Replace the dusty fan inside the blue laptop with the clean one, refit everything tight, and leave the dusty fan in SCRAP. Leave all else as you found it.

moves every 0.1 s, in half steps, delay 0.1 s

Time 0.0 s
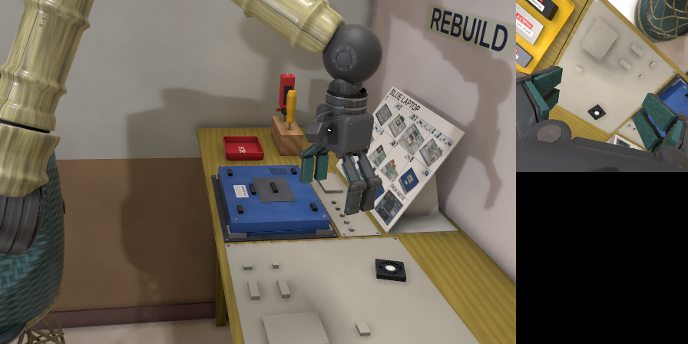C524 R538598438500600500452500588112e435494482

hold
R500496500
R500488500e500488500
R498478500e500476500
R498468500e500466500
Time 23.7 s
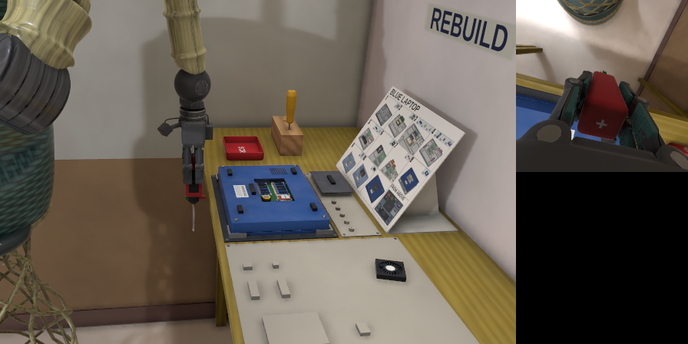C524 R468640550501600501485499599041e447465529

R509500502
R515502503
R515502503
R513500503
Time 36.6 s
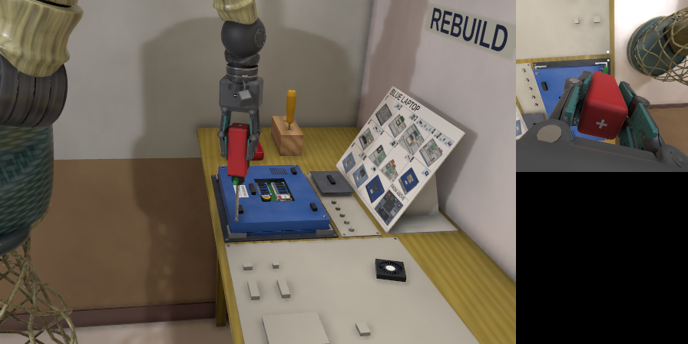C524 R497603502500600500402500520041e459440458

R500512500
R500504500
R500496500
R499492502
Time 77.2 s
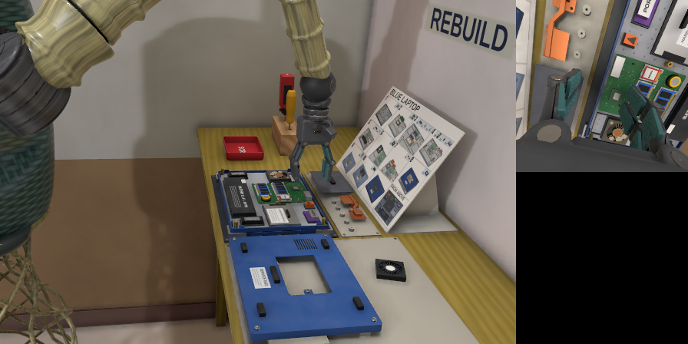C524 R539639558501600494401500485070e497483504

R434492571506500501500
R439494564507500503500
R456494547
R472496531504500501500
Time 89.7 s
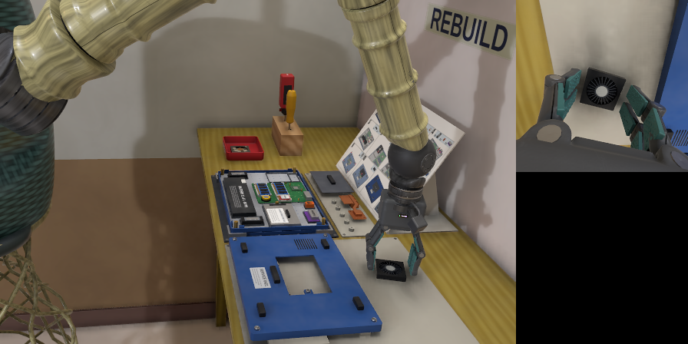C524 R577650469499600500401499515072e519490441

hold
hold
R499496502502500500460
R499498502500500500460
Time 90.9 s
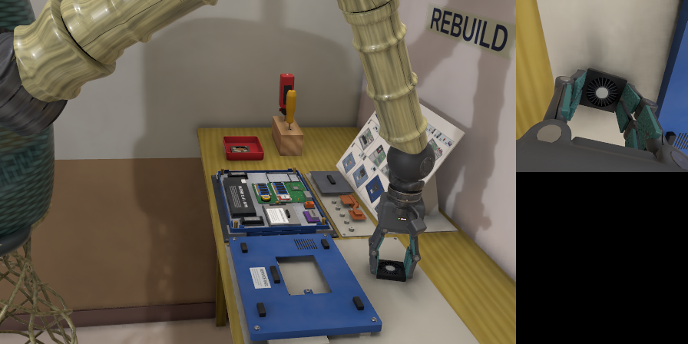C524 R577650469500600500401500515057e519490441

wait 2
R498488500
R497474503
R490462519
R480458538500498500500
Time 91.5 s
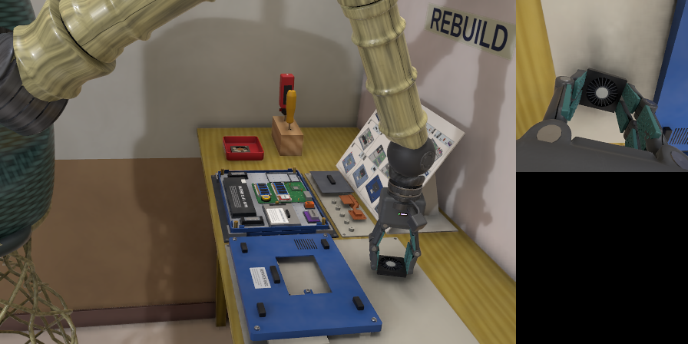C524 R576646471500600500401500515057e517487441

R467460563500494500500
R457468580498492500500e480470546
R453474589498492500500e482474554
R453480591500494502500e481478560
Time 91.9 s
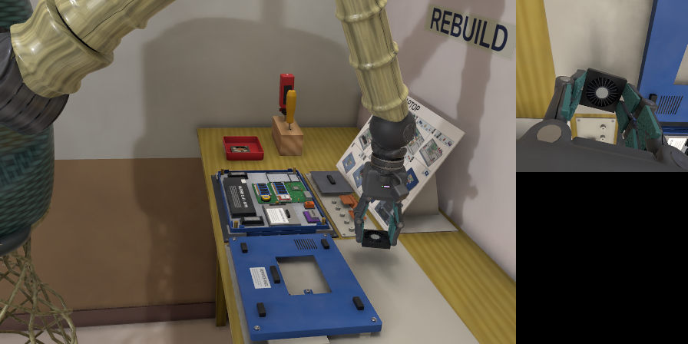C524 R568639487500600499400500510057e512480451

R454488593502494501500e483486561
R452494593502490500500e485490561
R452498593500490500500
R452498593500492502500
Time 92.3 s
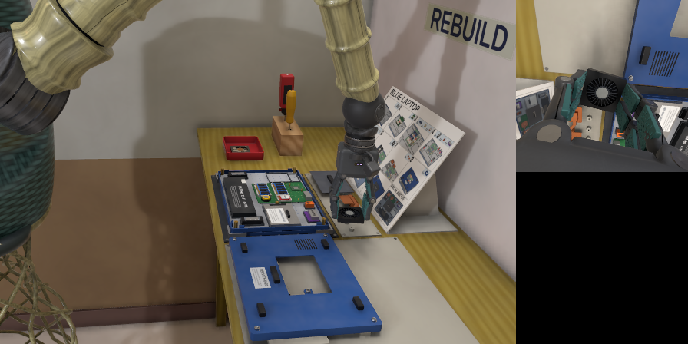C524 R557637508500600500400500504057e508477467

R452500593500492502500
R451500591502492500500
R452498593502494500500
R452498593500494500500
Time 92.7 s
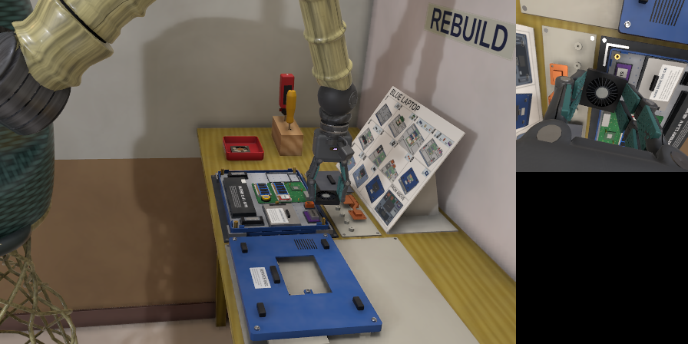C524 R547637529500600500400500498057e503477482

R452498593500492500500
R453500591500492502500
R453500591502492501500
R453500591502492500500
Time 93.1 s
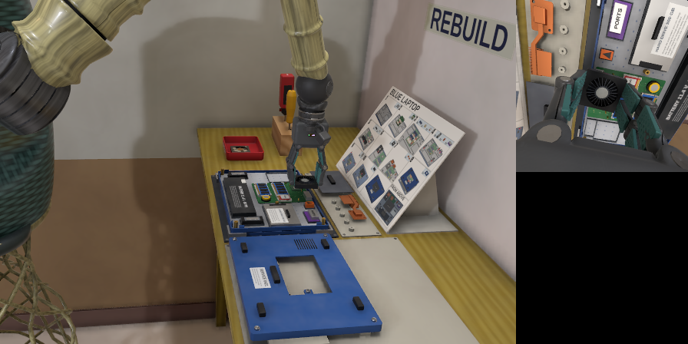C524 R536637549499600500400499492057e498478496

R454498587500492500500
R457498582500494500500
R465500572502494500500
R470502558
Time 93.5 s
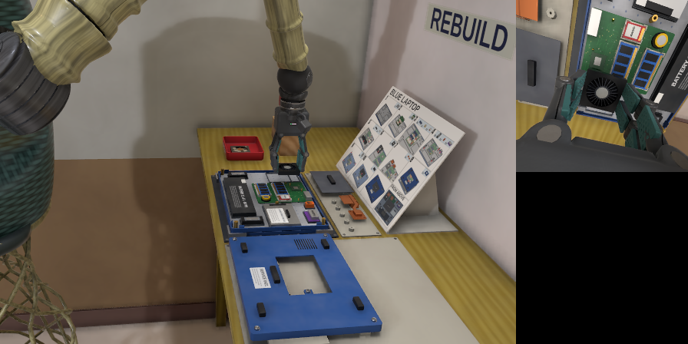C524 R527637567500600499401500487057e492480509

R478514540500498502500
R488526521500498500500
R496528509
R499522502
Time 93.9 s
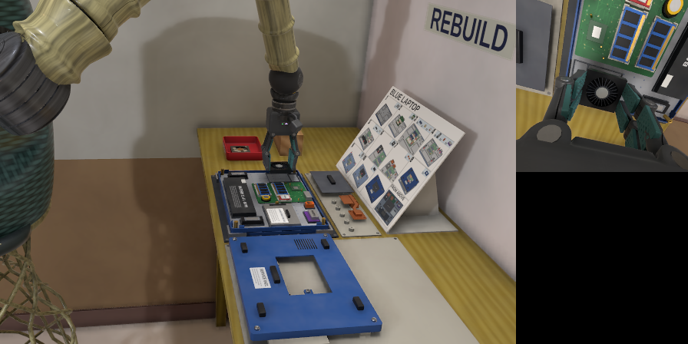C524 R524642573500600500401499485057e491484514

R500512498
hold
hold
hold
R500504502
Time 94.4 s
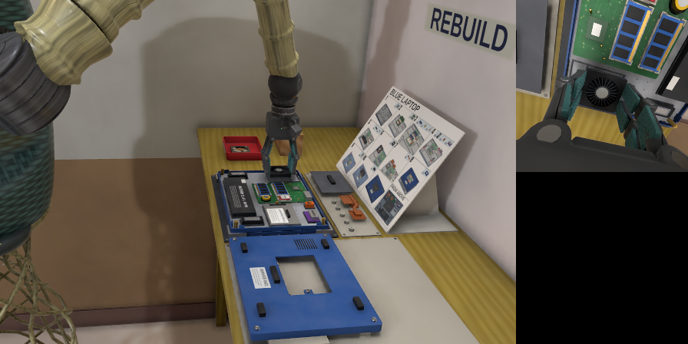C524 R524643573500600500401500485057e492485515

R500510502
R500514500
R500514500
R500512500
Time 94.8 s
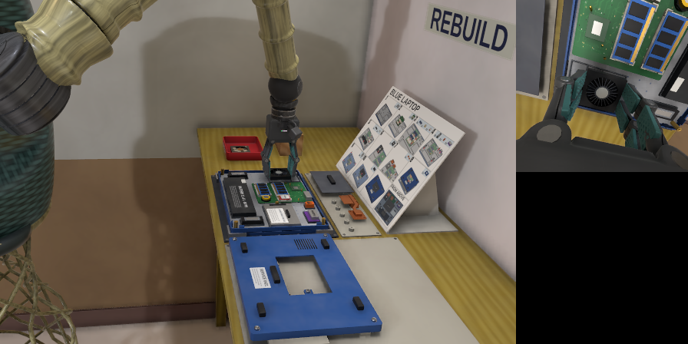C524 R524646574500600500401500485057e492487516

R498512500
R498510500
R500506500500500500500
hold
hold
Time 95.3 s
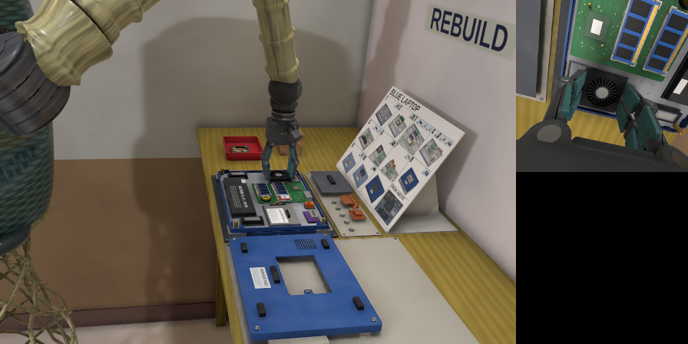C524 R524647574499600500401499485057e493488516

R500502500500500500510
R500498500500500500509
R500482498
R503464495500500500490
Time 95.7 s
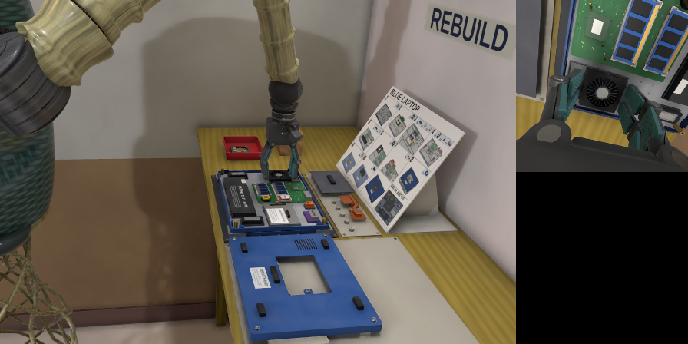C524 R524646573499600500401499485066e493487516

R521460477498500499500
R542470453496500499500
R560482439494500499500
R568488429492500500500
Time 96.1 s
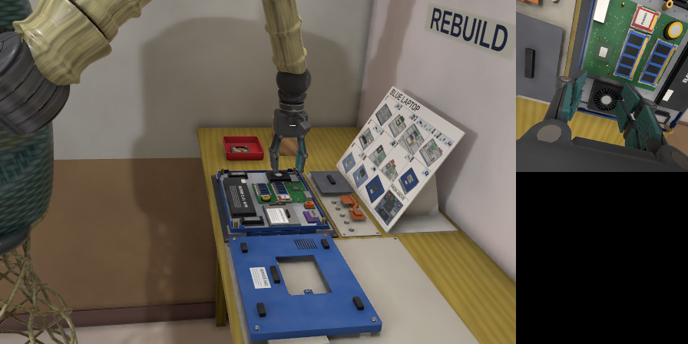C524 R533639564500600497401500485056e495482508

R569492426492500500500
R567496427491500498500
R569500426491500498500
R571500426491500498500
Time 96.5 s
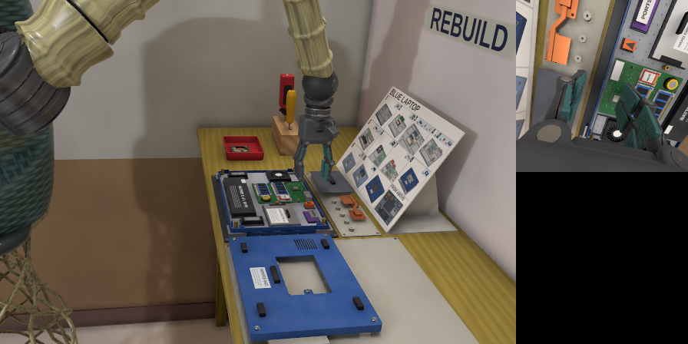C524 R548638548501600491401499485056e501483499

R569500426493500497500
R567498427493500497500
R564498432491500498500
R559500437491500498500
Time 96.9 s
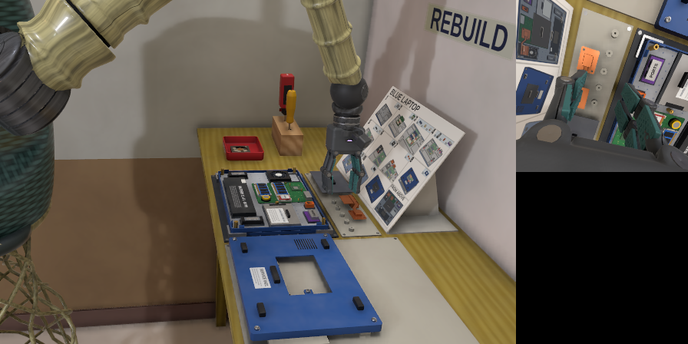C524 R565638530502599485401499485056e507485491

R546500452
R528498469498500499500
R513498485498500499500
hold
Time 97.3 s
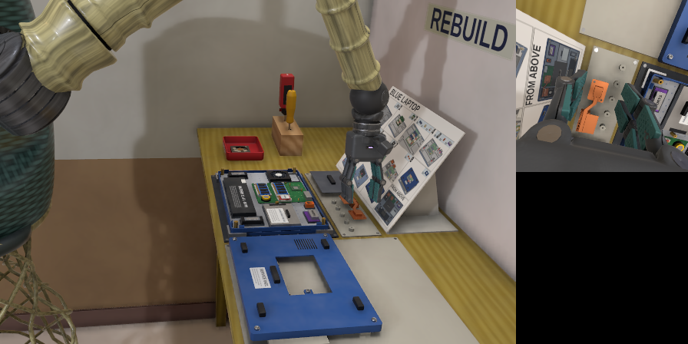C524 R571638524502599483401500485056e510487487

hold
hold
hold
R500514500500500500470
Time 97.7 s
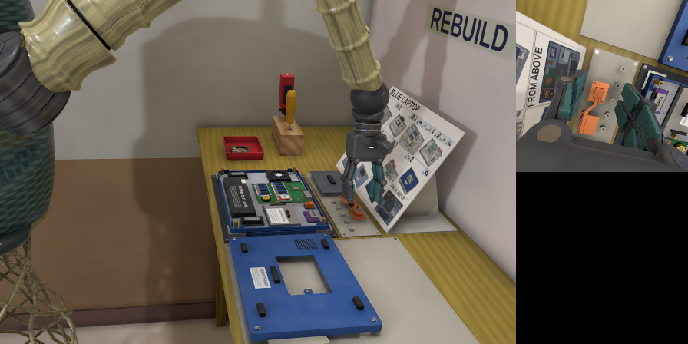C524 R571638524502599483401500485056e510487487

R500528502
R499534502
R498532500
R498528500
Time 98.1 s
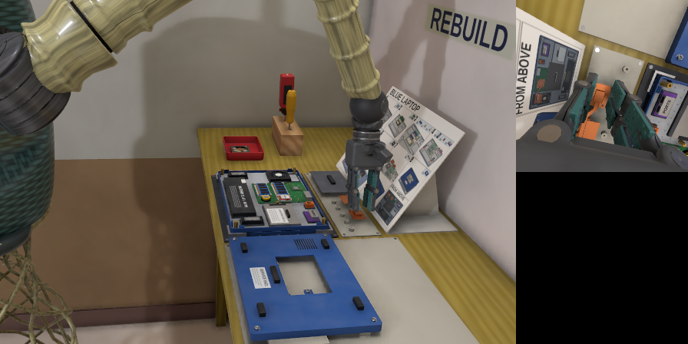C524 R571645524502599483401500485026e512491490

R498522500
R500512500
hold
hold
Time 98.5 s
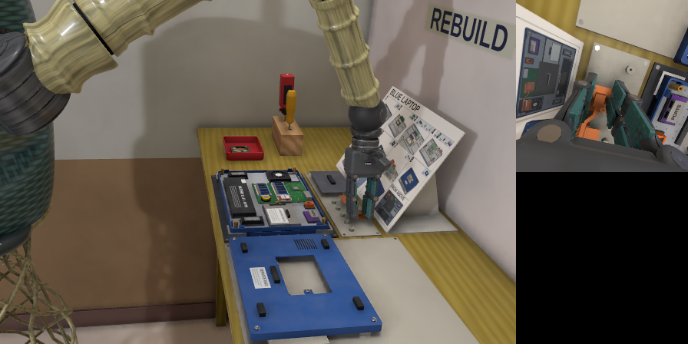C524 R571648524502599483401500485026e513494491

R498498500500500500474
hold
hold
hold
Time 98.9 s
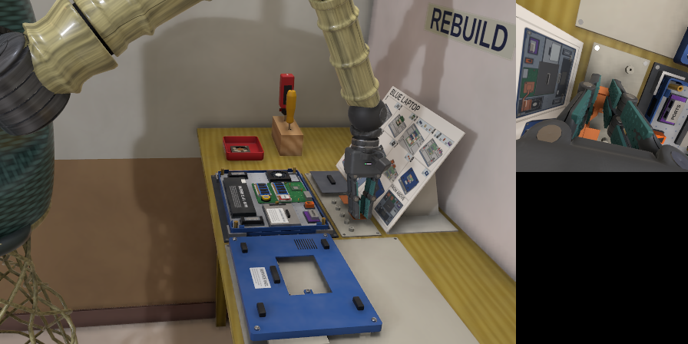C524 R571648524502599483401500485016e513494491

hold
hold
R500488500
R498476500
R488464509
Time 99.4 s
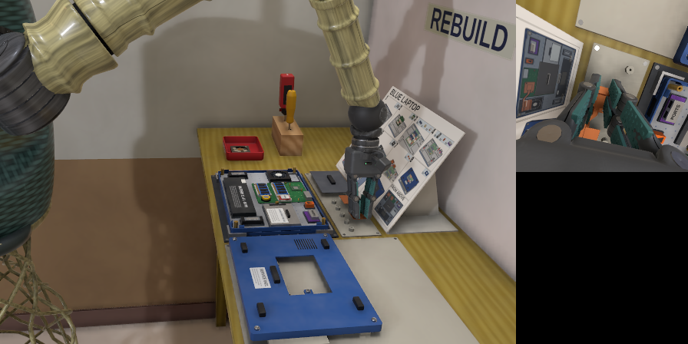C524 R571647524502598483401500485016e512492490

R474456520
R453460536
R436466550
R427474556
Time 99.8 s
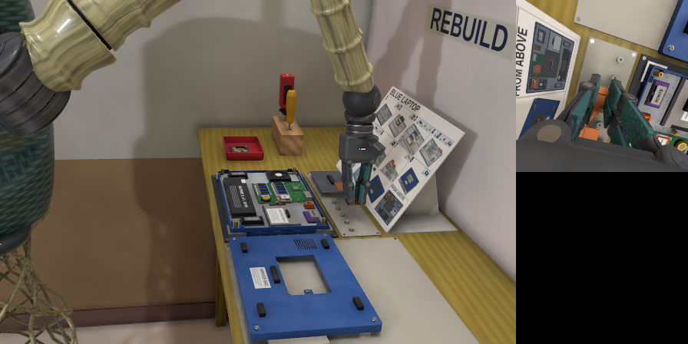C524 R563639530502598483401500485016e505484494

R427478558
R431486555
R437492547e473488525
R446494543e478490520
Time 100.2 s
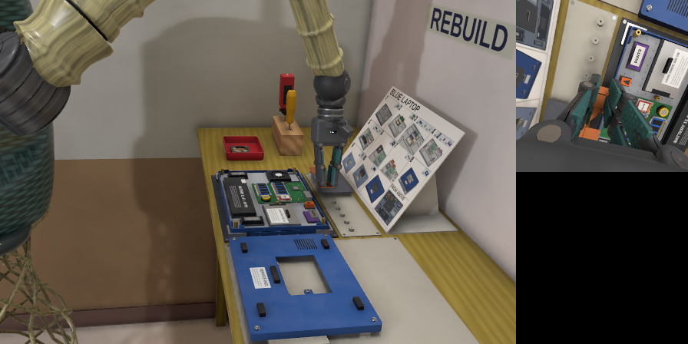C524 R548635542503598483401500485016e496480502

R453496536e478492521
R460498532
R467500526
R476500520
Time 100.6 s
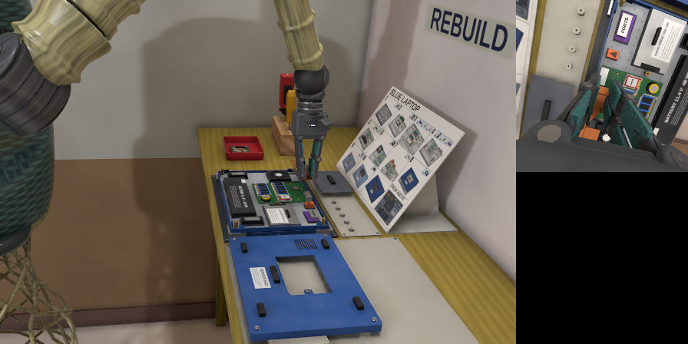C524 R538634550502598483401500485016e491479507

R482498512
R491498506
hold
hold
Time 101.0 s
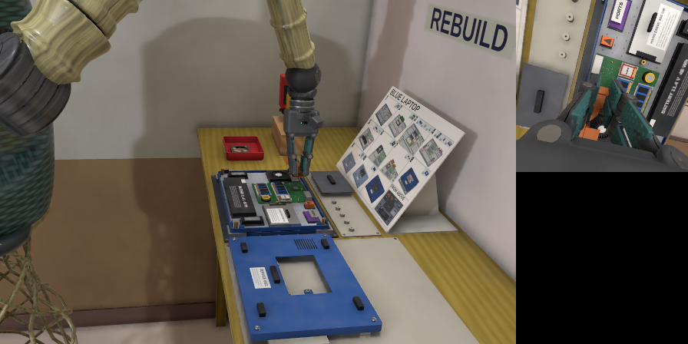C524 R535634552502598483401500485016e490478509

hold
hold
R498516500
R498532500502502500500
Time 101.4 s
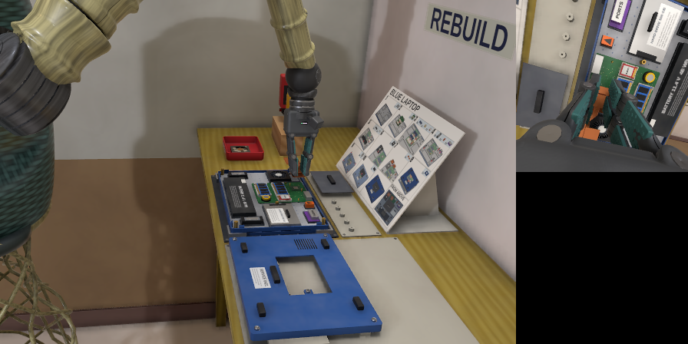C524 R535635552502598483401499485016e491479509

R500536500
R500528498
R498520499
R498514500
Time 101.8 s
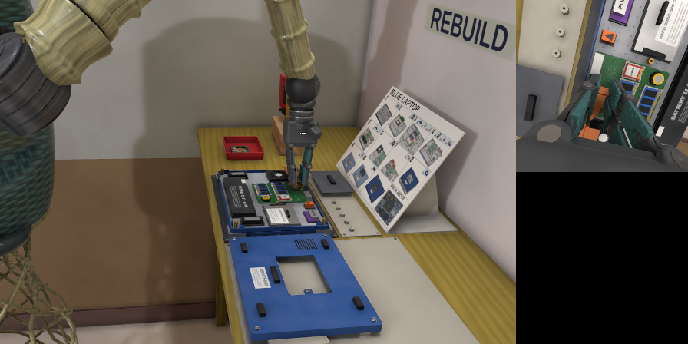C524 R535642552502599483401500486016e493483512

R499514502
R500514500
hold
R500506500
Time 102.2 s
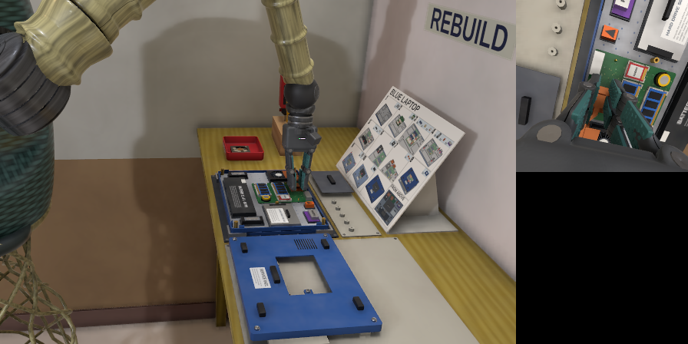C524 R535645552502599483401500486016e493485513

hold
hold
R500504500500500500510
R500498500
R499480496
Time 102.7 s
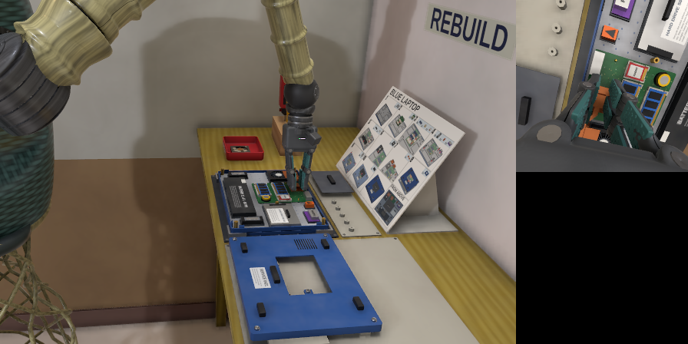C524 R535645552502599483401500486027e493485513

R497464488500500500503
R491468461502500501500
R484482430504500501500
R480494406504500501500
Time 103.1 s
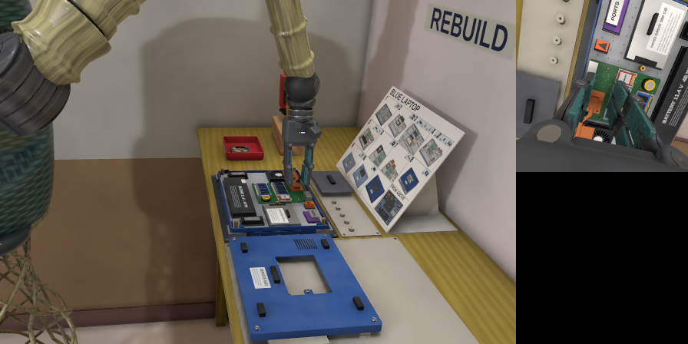C524 R533639543502599485401500486030e492478505

R478496396504500501500
R477496392
R477498392502500501500
R477498394504500501500
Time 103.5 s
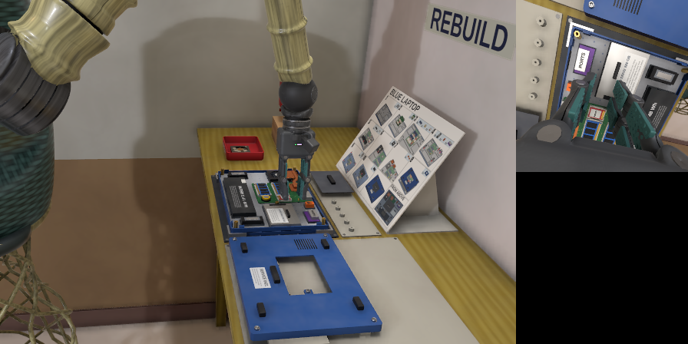C524 R528638520501599488401500485030e493470492

R477498394504500501500
R477498392502500501500
R475498393502500501500
R476498395504500499500
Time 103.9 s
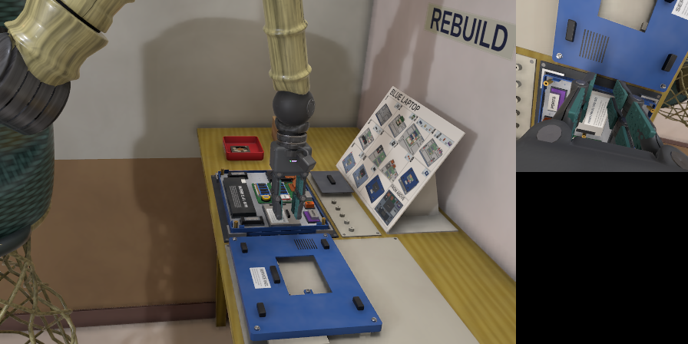C524 R523638496501600492401499485030e494465477

R477498394504500499500
R477498394502500501500
R477496394502500501500
R478498398502500500500
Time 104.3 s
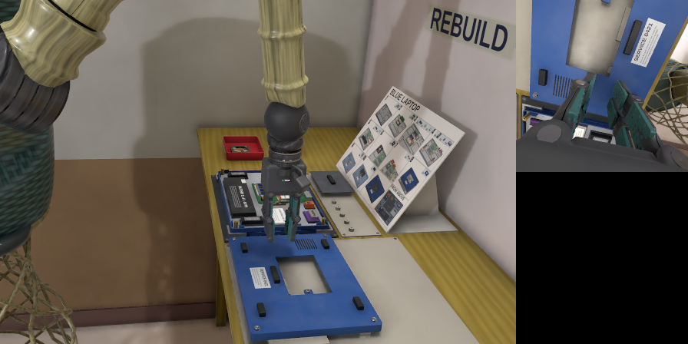C524 R518637472500600496401500485030e494462461

R480498406502500500500
R485498427
R491498453500500500500
R495500477
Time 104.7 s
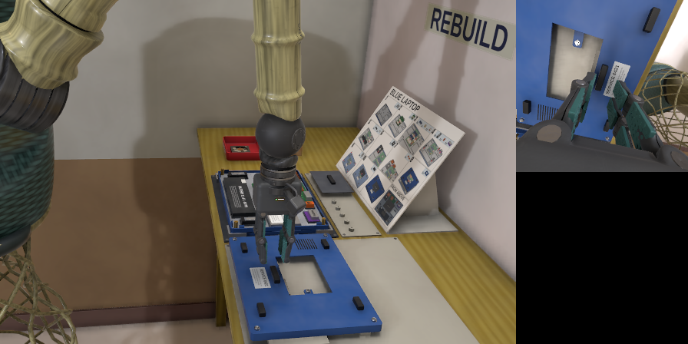C524 R515637456501600498401500485030e494461448

hold
hold
R500498502
hold
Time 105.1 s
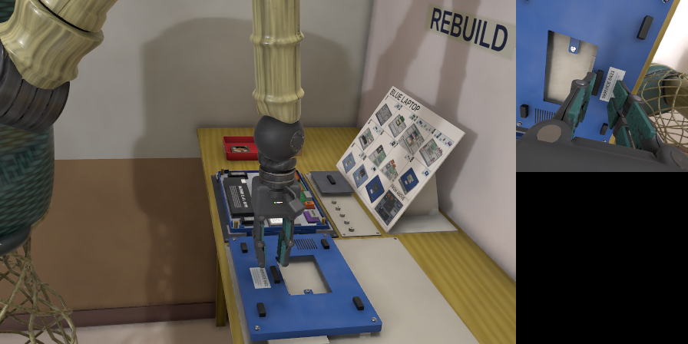C524 R515637455501600497401500485030e494461448

hold
hold
R502498500
hold
R500500500
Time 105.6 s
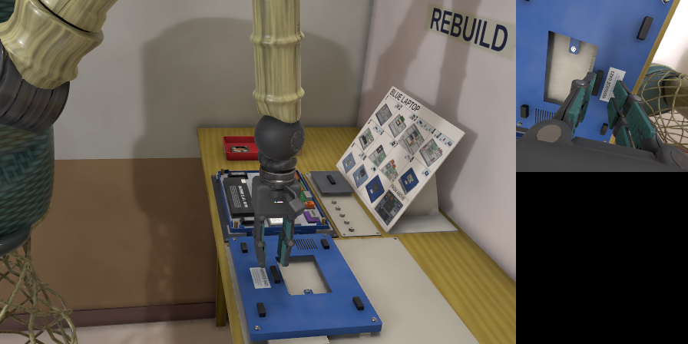C524 R515637455501600497401500485030e493461448

hold
hold
R505514503500500500497
R509528504
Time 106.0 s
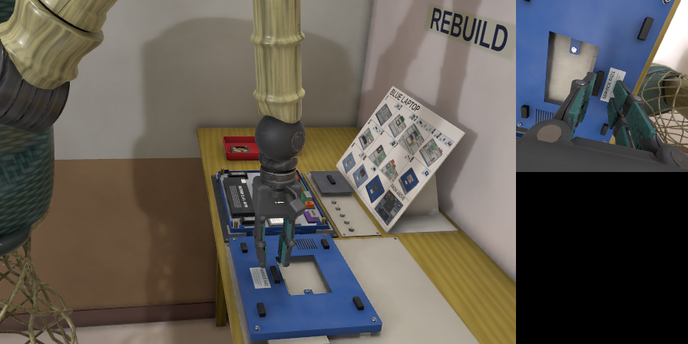C524 R515637455501600497401500485030e495462449

R509534504
R505530503500498500500
R500526502
R498520500
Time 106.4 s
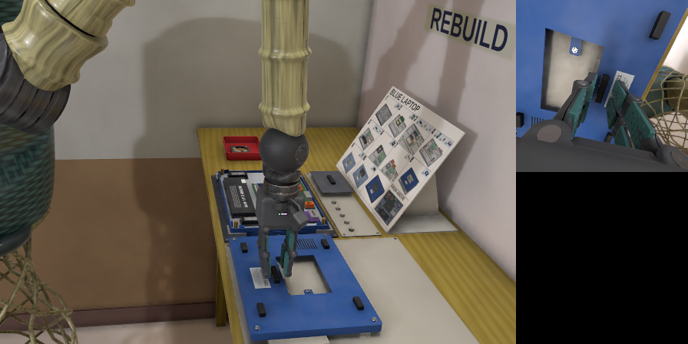C524 R517645455500600497401500485027e501468454

R500512500
R500504500
hold
R500502500500500500473
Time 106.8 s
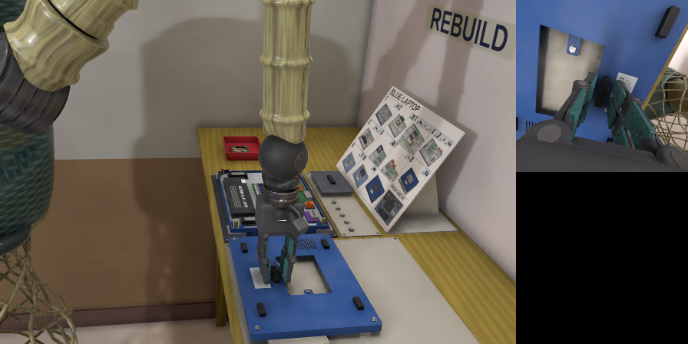C524 R517647455500600497401500484027e502469455

hold
hold
hold
hold
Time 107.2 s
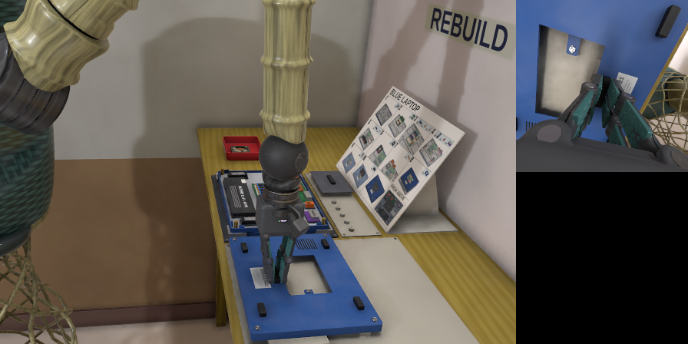C524 R517647455500600497401500484012e502469455

hold
R498490500
R498474500
R499452502
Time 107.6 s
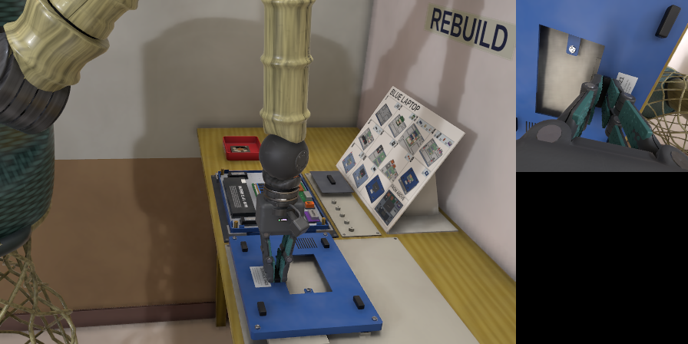C524 R517645455500600497401500484011e500467453

R497436513
R492446547
R490464580
R488476597500500500500
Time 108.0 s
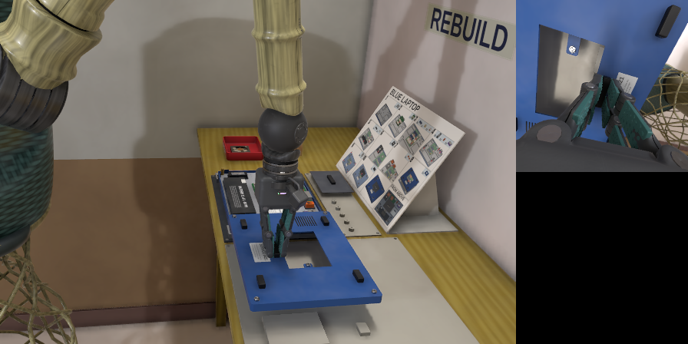C524 R515634465500600497401500485011e491459452

R487480602502500500500
R486480598
R486482600
R487486602
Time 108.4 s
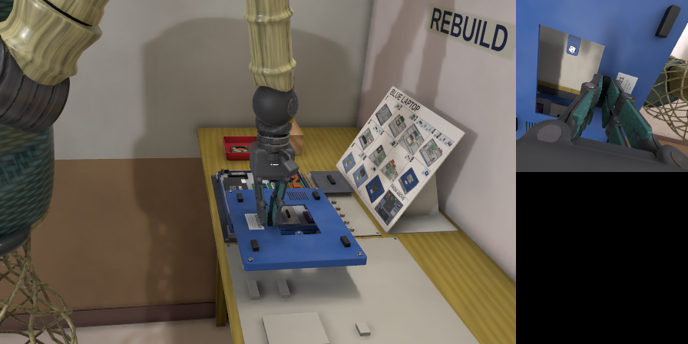C524 R513630487500600497401500485011e486457465

R487492604
R487496602504500499500
R488502599
R489506601
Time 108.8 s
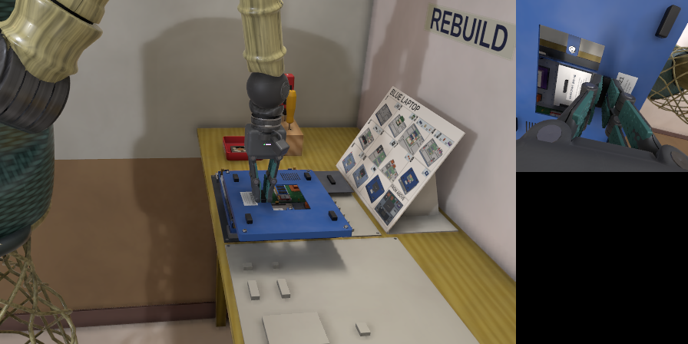C524 R510629509500600498401500485011e484458479

R489510601502500501500
R489508595
R489508587504500499500
R489508575
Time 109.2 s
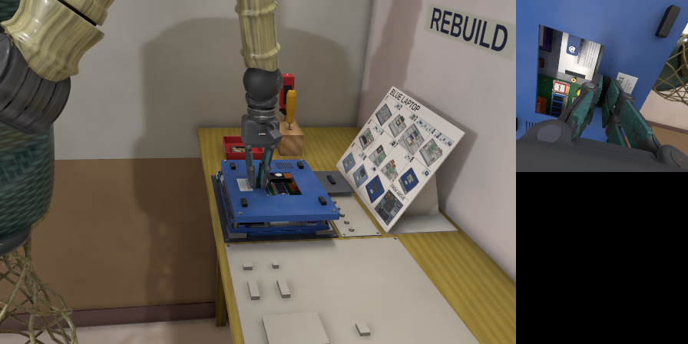C524 R507632530499600499401499485011e483462492

R490508564
R494514546
R496522528
R501522512
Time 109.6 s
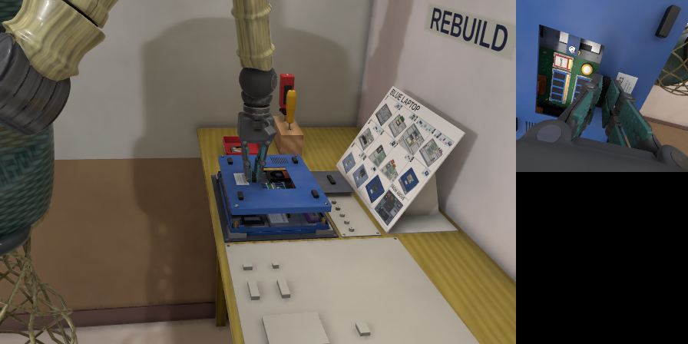C524 R506635541500600500401500485011e483466500

R500520502
hold
hold
R498498500
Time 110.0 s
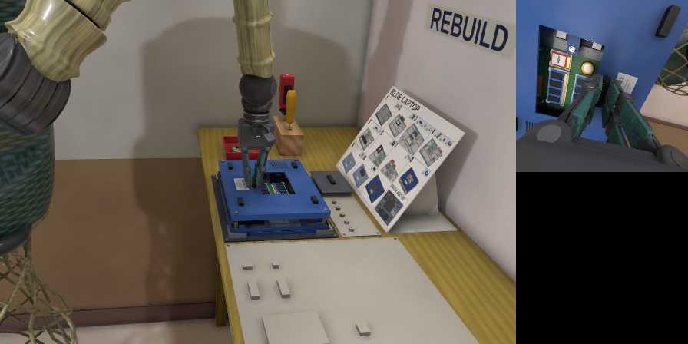C524 R506638541500600500401500485011e484468502

hold
hold
hold
R501502498
R501506498500498500500
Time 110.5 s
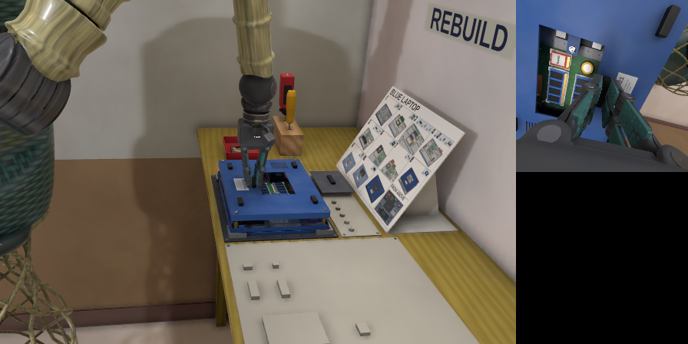C524 R506638541500600500401500485011e484469503

R502510500
R500512500500500500500
R500512500
R500512500
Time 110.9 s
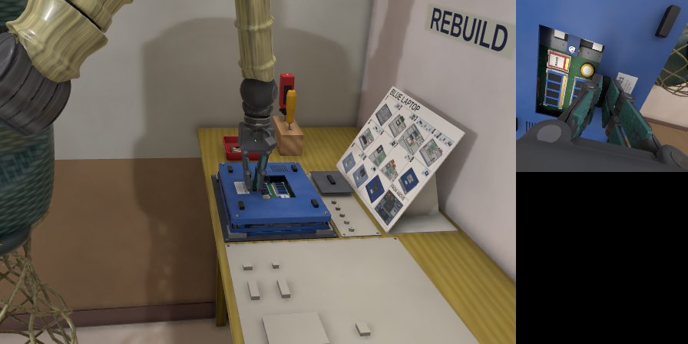C524 R506641541499600500401499484011e486471504

R500514500
R500520500
R500528500
R500536500
